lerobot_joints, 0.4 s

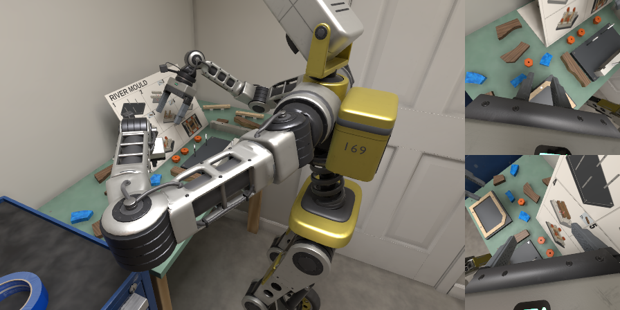R joints 57 11 -34 84 -120 93 -24, 543 -9 187, 20 55 -81, 94 -34 0, 110. L joints 73 73 -77 121 -98 54 3, 448 213 146, 41 -42 -81, -71 -70 0, 35. Torso joints 454. Base. Camera -71 671 614, 39 -74 -55, -88 -48 2
{"right_j1.pos": 57.1, "right_j2.pos": 11.3, "right_j3.pos": -33.9, "right_j4.pos": 83.9, "right_j5.pos": -119.9, "right_j6.pos": 93.1, "right_j7.pos": -24.3, "right_grip.pos": 100, "left_j1.pos": 73.0, "left_j2.pos": 72.6, "left_j3.pos": -77.4, "left_j4.pos": 121.1, "left_j5.pos": -98.1, "left_j6.pos": 53.6, "left_j7.pos": 3.4, "left_grip.pos": 31, "t1.pos": 454.1, "forward.pos": 0.0, "left.pos": 0.0, "turn_left.pos": 0.0}

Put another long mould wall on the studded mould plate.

{"right_j1.pos": 54.5, "right_j2.pos": 13.1, "right_j3.pos": -34.0, "right_j4.pos": 89.5, "right_j5.pos": -124.4, "right_j6.pos": 92.2, "right_j7.pos": -15.1, "right_grip.pos": 79, "left_j1.pos": 73.0, "left_j2.pos": 72.6, "left_j3.pos": -77.4, "left_j4.pos": 121.1, "left_j5.pos": -98.1, "left_j6.pos": 53.6, "left_j7.pos": 3.4, "left_grip.pos": 31, "t1.pos": 454.1, "forward.pos": 0.0, "left.pos": 0.0, "turn_left.pos": 0.0}
